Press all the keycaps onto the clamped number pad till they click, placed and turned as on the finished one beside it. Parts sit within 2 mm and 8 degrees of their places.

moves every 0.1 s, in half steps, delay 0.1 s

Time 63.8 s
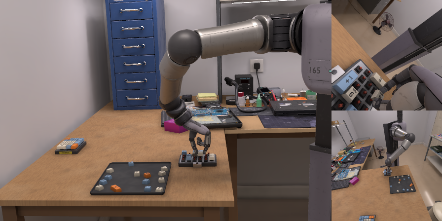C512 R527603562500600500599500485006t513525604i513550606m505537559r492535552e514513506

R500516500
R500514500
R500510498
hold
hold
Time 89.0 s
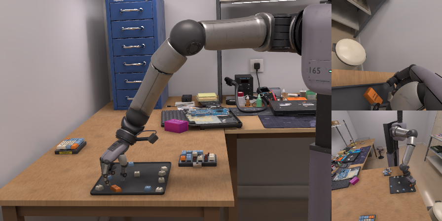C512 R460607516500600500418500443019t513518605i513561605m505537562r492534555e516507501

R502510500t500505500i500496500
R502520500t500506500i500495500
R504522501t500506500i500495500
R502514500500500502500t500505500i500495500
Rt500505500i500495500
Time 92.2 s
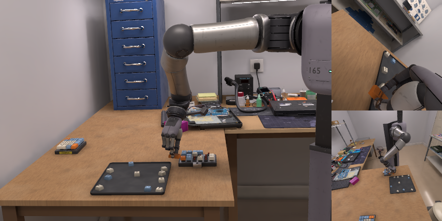C512 R507600554499600500459500409005t513527604i513552606m506537559r492534552e512509518

R622498602500460498500
R616500599500460498500e508546590
R593508579502468500500e509524582
R564514555502478500500e510514566
R536512528
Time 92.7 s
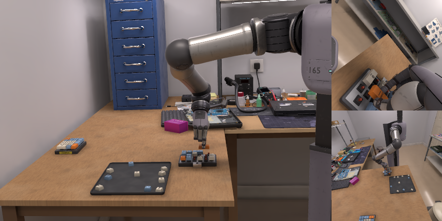C512 R532601574499600500485500401005t513527604i513552606m506537559r492534552e512520536

R515506508500494498500
hold
hold
hold
hold
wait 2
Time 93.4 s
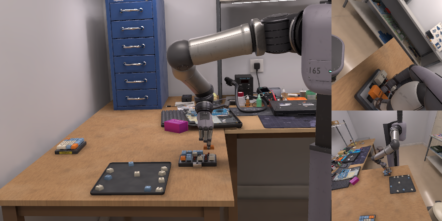C512 R535602577500600500489500401005t513527604i513552606m506537559r492534552e513521541

R501500496
hold
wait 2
R500506498500502502500
R500512498500504502500
R500516498500504500500
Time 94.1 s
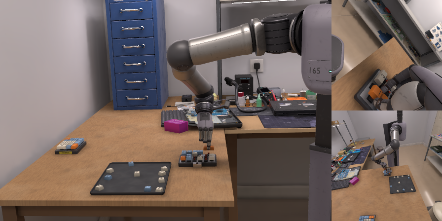C512 R535603576500600500489500401005t513527604i513552606m506537559r492534552e513521541

R500516500
R500514498
hold
R502504498
hold
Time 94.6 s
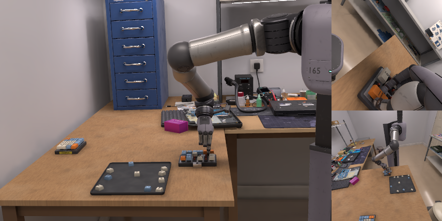C512 R534606576500600500487500401005t513527604i513552606m506537559r492534552e514522542

hold
hold
Rt500501500i500498499
R500498500500498500500t500499500i500499500
R500496500t500498500i500501500
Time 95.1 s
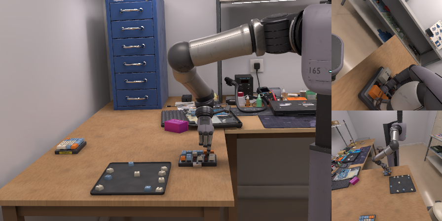C512 R535606576500600500487500401006t512527604i513553606m506537559r492534552e514522542

R500492498t500497500i500503500
R500482498t500496500i500504500
R496472497t500493500i500508500m500500501r500500501
R475468492500504500500i500506500m500500502r500500502
R446472481500510500500r500500502
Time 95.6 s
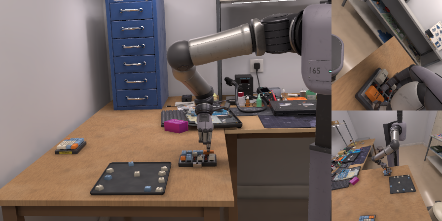C512 R534603576500600500488500401015t512521604i513559606m506537559r492534553e513521541

R406482469500518500500m500500502r500500502
R371490459500524500500
R347496454500528502500
R340498450500530502500m500500501
R338498450500530502500
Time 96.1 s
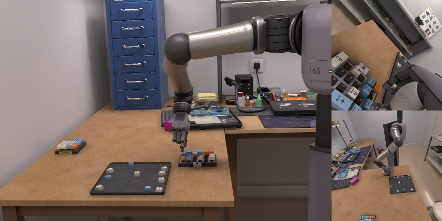C512 R509600569500600500473500404018t512518604i513561606m506537562r492534555e511515533

R338498450500530502500
R340500450500530502500
R340504450502530502500
R339516452502530500500
R343526453500528502500
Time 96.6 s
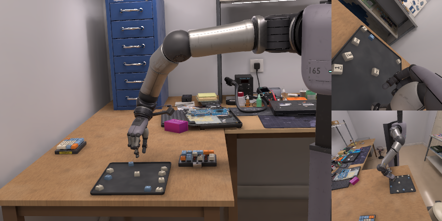C512 R473601560500600500452500412018t512518604i513561606m506537562r492534555e511513530

R376528462500524502500
R415524474500518502500
R455516487
hold
hold
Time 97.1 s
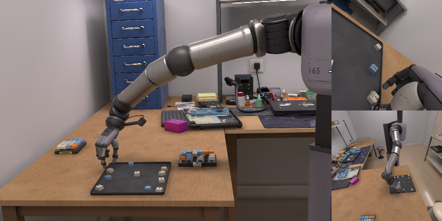C512 R451606553501600500440500420018t512518604i513561606m506537562r492534555e513524536

hold
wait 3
R504496501
hold
hold
hold
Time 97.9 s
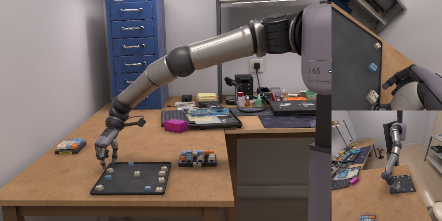C512 R451606554500600500440500420018t512518604i513561606m506537562r492534555e513525536

R504512499t501504500i500494499
R505524497500498502500
R504524499t500504500i500494500
R502514498t500503500i500496500
Rt500503500i500496500
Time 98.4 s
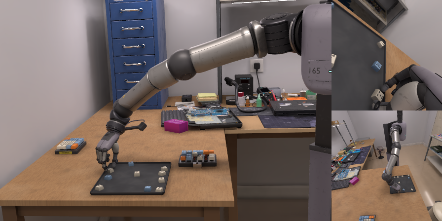C512 R451610554500600500441500419011t513522604i513555605m506537562r492534555e514528537

Rt500503500i500495500
Rt500503500i500496500
Rt500504500i501495500
Rt500502499i500497499
Rt500503499m500500498r500500499
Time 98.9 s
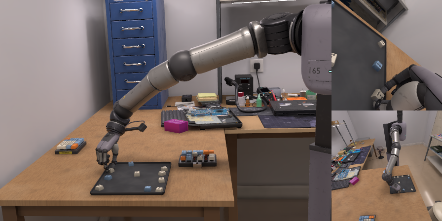C512 R451610553499600500441499419006t513525605i513551606m506537562r492534555e515528538

Rm500500497r500500498
R502496500t500505499i500496499
R502482498i501496499m500500498r500500498
R506468499
R528456502500494500500
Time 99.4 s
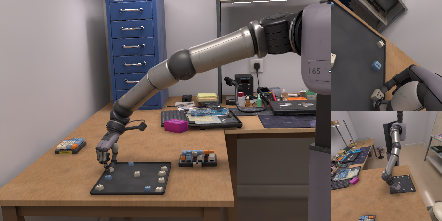C512 R451609554499600500441499419006t513526604i513550605m506537559r492534553e514528538

R558452507502486500500
R601456514500476498500
R637466519500470498500
R658480523500466498500
R666490524500464500500
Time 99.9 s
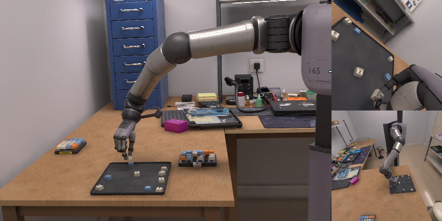C512 R469600556499600500453500412006t512526604i514550605m506537559r492534552e511515529

R666496524500462500500
R666500524500462498500
R666500524500462498500t501504499
R662502524500462498500
R631506519500470498500
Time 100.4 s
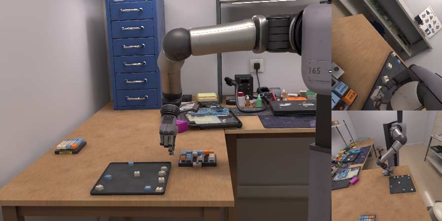C512 R506600561499600501479500402006t513526604i514550605m506537559r492534552e511512525

R591514512498480498500
R549514508498488498500
R522508503
hold
hold
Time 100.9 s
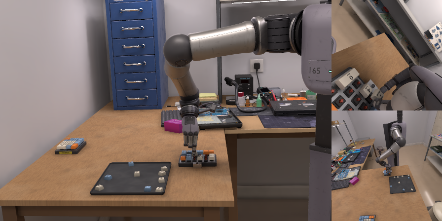C512 R521602563500600500491500400006t513526604i514550605m506537559r492534552e511516527

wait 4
R500500498
hold
hold
Rt502504499i500496499
hold
hold
R500504500
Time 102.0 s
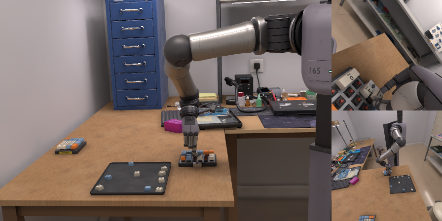C512 R521602563500600500491500400006t514526604i513550605m506537559r492534552e511516527

R500510500502502500500
R500516500
R500516498
R500512498t499504499
R500508498
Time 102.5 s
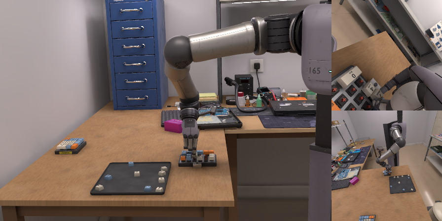C512 R521605563500600500491500400006t514526604i513550605m506537559r492534552e511518528

hold
hold
hold
R502498500500498500500t500503500i500497499
Rt500501500i500499500
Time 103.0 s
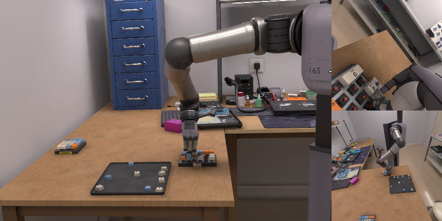C512 R521606563500600500491500400006t513526604i513550605m506537559r492534552e512518528

R502496500500498500500t500499500i500501500
R500492498500498500500t500498500i500502500
R500482498t500496500i500503500
R499472496500502500500t500495500i499504500
R486468486500512500500t500495500i500508500m500500502r500500502
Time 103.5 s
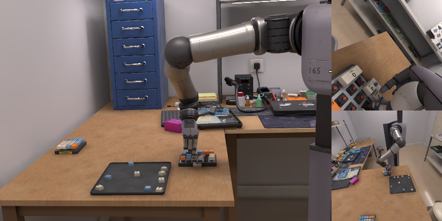C512 R521604563500600500492500400010t513523605i513553606m506537559r492534552e511518528

R466474470500526500500
R438486446500544500500m500500503r500500502
R414500428500560500500r500500502
R400514415500570502500
R400524417500572502500
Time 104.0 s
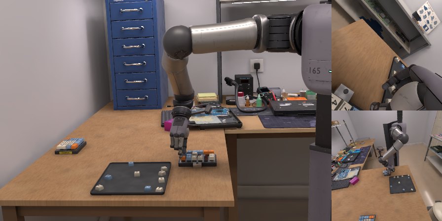C512 R509601553500600501464501407018t513519604i513561606m506537562r492534555e511510522

R419528433500560502500
R445524453500542500500
R472516473500522500500
hold
R498500498
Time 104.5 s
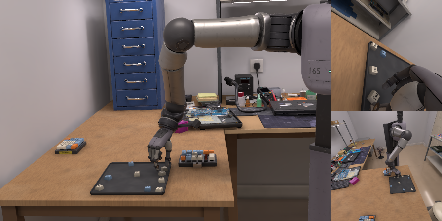C512 R494606542500600501434501425018t513519605i513561606m506537562r492534555e512505515

hold
hold
R502512500500500502500t500505500i500495500
R502522500i500494500
R502522500t500505500i500494500
R502514498t500504500i500494500
